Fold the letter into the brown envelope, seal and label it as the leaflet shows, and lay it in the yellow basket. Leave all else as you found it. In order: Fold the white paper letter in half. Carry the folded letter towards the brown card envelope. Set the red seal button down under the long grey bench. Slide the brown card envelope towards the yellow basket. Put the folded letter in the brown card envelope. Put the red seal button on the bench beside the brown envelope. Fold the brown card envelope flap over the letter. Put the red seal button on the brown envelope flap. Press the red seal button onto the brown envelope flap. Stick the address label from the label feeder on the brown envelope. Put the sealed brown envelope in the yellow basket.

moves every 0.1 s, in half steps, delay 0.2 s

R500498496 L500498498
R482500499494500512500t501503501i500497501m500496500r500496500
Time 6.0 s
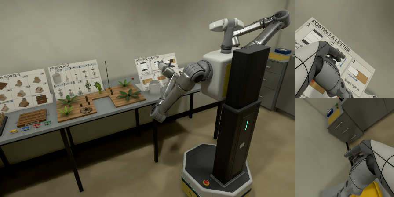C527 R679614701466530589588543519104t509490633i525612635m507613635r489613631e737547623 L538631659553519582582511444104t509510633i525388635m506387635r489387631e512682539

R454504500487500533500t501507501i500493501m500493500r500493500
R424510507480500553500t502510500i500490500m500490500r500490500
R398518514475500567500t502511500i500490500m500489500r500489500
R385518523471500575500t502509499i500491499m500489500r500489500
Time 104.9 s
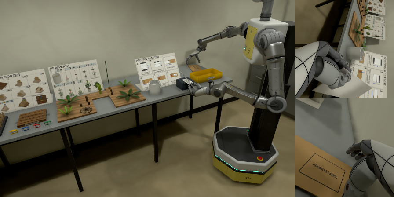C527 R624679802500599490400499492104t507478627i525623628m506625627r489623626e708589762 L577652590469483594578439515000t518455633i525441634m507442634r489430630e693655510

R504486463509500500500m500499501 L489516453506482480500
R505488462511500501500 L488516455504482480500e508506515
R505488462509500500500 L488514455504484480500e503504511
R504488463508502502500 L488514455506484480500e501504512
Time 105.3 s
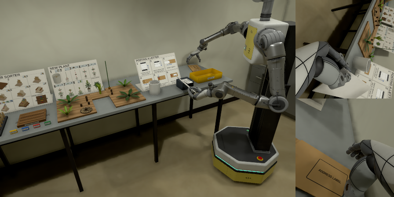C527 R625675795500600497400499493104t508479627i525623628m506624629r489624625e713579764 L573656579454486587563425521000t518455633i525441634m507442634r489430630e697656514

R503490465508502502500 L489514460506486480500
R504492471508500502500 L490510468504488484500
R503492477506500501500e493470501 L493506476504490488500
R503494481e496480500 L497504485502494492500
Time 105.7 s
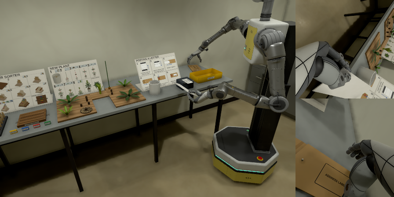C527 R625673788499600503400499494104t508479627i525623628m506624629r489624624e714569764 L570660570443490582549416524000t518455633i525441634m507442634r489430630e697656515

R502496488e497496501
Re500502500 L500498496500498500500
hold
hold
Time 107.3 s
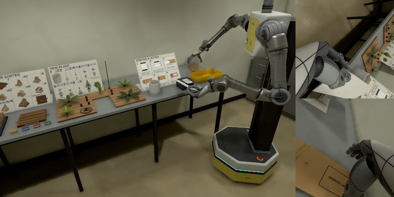C527 R625672786499600505400499494104t508479627i525623628m506624629r489624624e712563764 L569647567439492579544414525000t518455633i525441634m507442634r489430630e697644516

Le497498501
hold
hold
hold
hold
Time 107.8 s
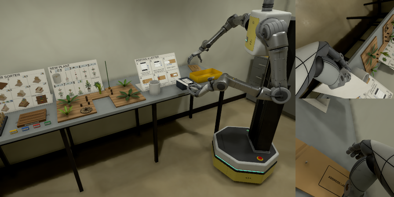C527 R625673786499600505400499494104t508479627i525623628m506624629r489624624e712563764 L569646567439492579544414525000t518455633i525441634m507442634r489430630e697642516

R500496496 B499500500
R498496495 B499499500
R498496495 B498498500
R497498496 B497497501
R496498495 B496497501
R494496494 B496497501
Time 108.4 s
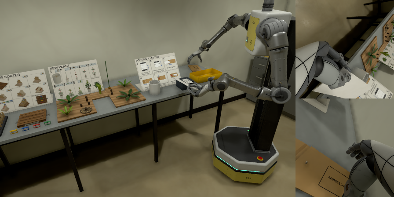C527 R625672786499600505400499494104t508479627i525623628m506624629r489624624e712563764 L570646567439492579544414525000t518455633i525441634m507442634r489430630e698642517

R493496492 B495496501
R491496491 B494495501
R491498491 B493495501
R491498491 B493495502
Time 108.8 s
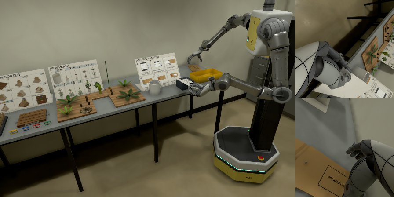C527 R625672786499600505400499494104t508479627i525623628m506624629r489624624e713564765 L572646568439492579544414525000t518455633i525441634m507442634r489430630e700642518

R490498490502502501500 B492494502
R485496490 B491493502
R485498490 B491493502
R487496491 B491493502
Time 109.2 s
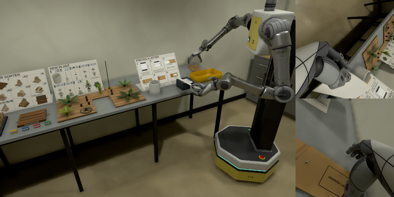C527 R626672786499600505400499494104t508479627i525623628m506624629r489624624e717567766 L575646569438492578544414526000t518455633i525441634m507442634r489430630e704642519

R486498488500502500500 B490492502
R483496486 B489491503
R484498487 B489491503
R483496489 B488491502
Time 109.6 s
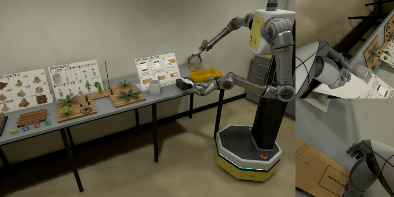C527 R626672786499600505400499494104t508479627i525623628m506624629r489624624e720570768 L580646571438492578544414526000t518455633i525441634m507442634r489430630e709642522

R480496487 B488491502
R480496487500502500500 B488490503
R480498487 B487490503
R480498487 B487490503
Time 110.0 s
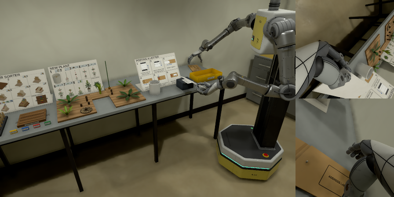C527 R626672786499600505400499494104t508479627i525623628m506624629r489624624e723573771 L586646573437492578543414526000t518455633i525441634m507442634r489430630e715642525

R481498485 B487490503
R480496486501502503500 B487489503
R478496485 B486489503
R478498485500502500500 B486489503
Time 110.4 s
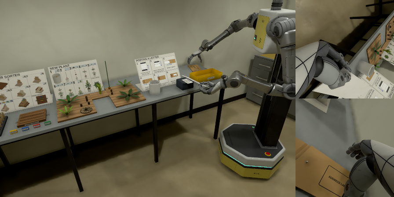C527 R626673786499600505400499494104t508479627i525623628m506624629r489624624e725577774 L593646575437492577543414527000t518455633i525441634m507442634r489430630e722642528

R478496485 B486489503
R479496485 B486489503
R479498485 B486490503
R480498486 B486490503
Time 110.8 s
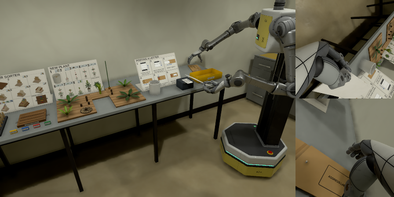C527 R626672786499600505400499494104t508479627i525623628m506624629r489624624e728580776 L599646578436492576543414527000t518455633i525441634m507442634r489430630e729642532

R480496486502502501500 B487489503
R479496485 B487489504
R478498487500502500500 B486489503
R480498486 B486490503
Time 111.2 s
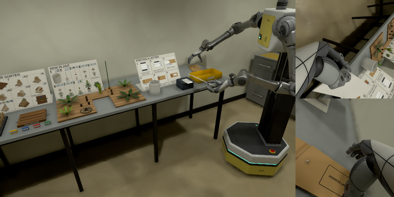C527 R626672786499600505400499493104t508479627i525623628m506624629r489624624e730583779 L605646580435492576543414527000t518455633i525441634m507442634r489430630e737642535

R483498485 B487490503
R480496486 B488490503
R479496488500502500500 B488490503
R482498487 B488491503
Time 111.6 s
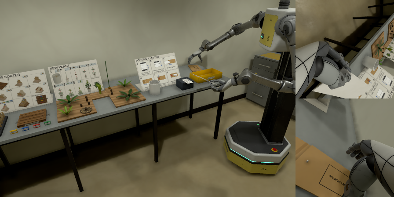C527 R626673786499600505400499494104t508479627i525623628m506624629r489624624e732586781 L613646583435492575542414528000t518455633i525441634m507442634r489430630e744642539

R482496487 B488491503
R484496488 B489491502
R486498489502502501500 B489491502
R486498489 B490492502
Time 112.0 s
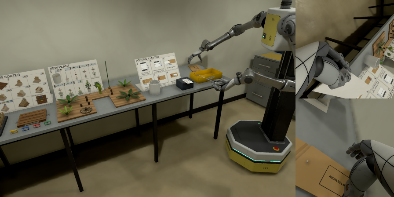C527 R626672785499600505400499494104t508479627i525623628m506624629r489624624e733588783 L619646585434492575542414528000t518455633i525441634m507442634r489430630e750642542

R486496489 B490493502
R486496489 B491493502
R488498490 B492493502
R488498493 B492494502
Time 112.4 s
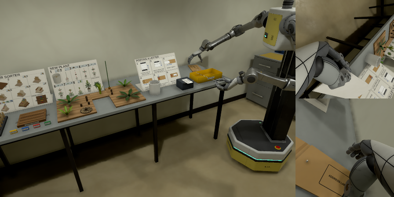C527 R626672786499600505400499494104t508479627i525623628m506624629r489624624e734591784 L623646587433492574542414528000t518455633i525441634m507442634r489430630e755642545

R490498494500502500500 B493495502
R491496492 B494495502
R491496492 B494495501
R493496493 B494496501
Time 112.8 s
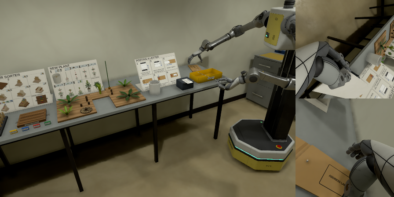C527 R626673786499600505400499494104t508479627i525623628m506624629r489624624e735592785 L628646588433492574542414529000t518455633i525441634m507442634r489430630e759642548

R496496495 B496497501
R497496493 B497497501
R497498493 B497498500
R498498496 B498498500
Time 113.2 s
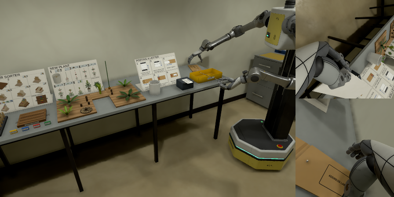C527 R626672786499600505400499494104t508479627i525623628m506624629r489624624e735593786 L631646589433492574542414529000t518455633i525441634m507442634r489430630e762642549

hold
R499498497
R495498497 B499500500
R493496496
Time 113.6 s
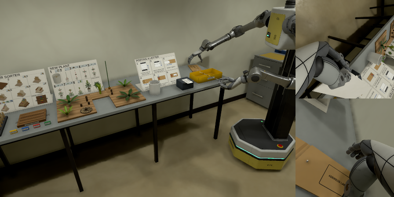C527 R626672786499600505400499494104t508479627i525623628m506624629r489624624e735593787 L631646590433492574542414529000t518455633i525441634m507442634r489430630e763642550

R498496496 B499498501
R500496496 B499497501
R500498496 L503498499 B499497501
R500498493 B499496501
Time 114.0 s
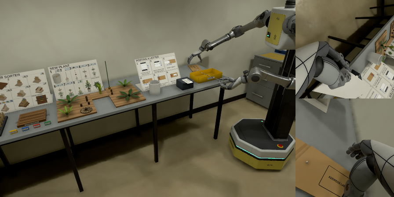C527 R625672785499600505400499494104t508479627i525623628m506624629r489624624e734593786 L632646590433492573542414529000t518455633i525441634m507442634r489430630e764642550

R499496490 B498495501
R499496490 B498495501
R499498490499502502500 B498494502
R499498487 B497493502
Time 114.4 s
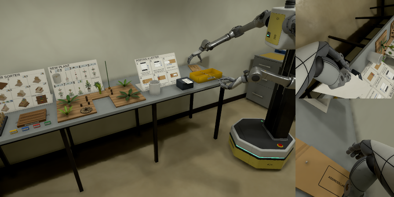C527 R625672786499600506400499493104t508479627i525623628m506624629r489624624e735594788 L633646591432492573542414529000t518455633i525441634m507442634r489430630e765642552

R499498487 B497493502
R499498487 B497492502
R498496484 B497491502
R497498483500502500500 B496490502
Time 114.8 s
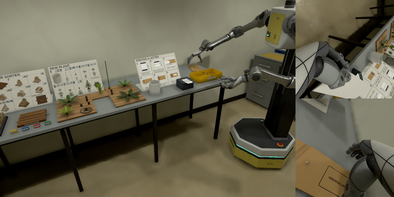C527 R625673785498600505400499494104t508479627i525623628m506624629r489624624e735595789 L634646593432492573541414529000t518455633i525441634m507442634r489430630e767642554

R498498484 B496490503
R498498484 B496490503
R498496482 B496489503
R496498481 B496488503
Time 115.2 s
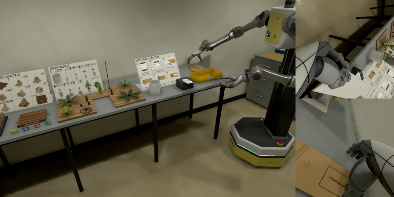C527 R625673785498600505400499494104t508479627i525623628m506624629r489624624e735597792 L636646596432492573541414529000t518455633i525441634m507442634r489430630e769642558

R496498481500502500500 B496488503
R496498481 B495487503
R496496478 B495487503
R496496478502502501500 B495486504
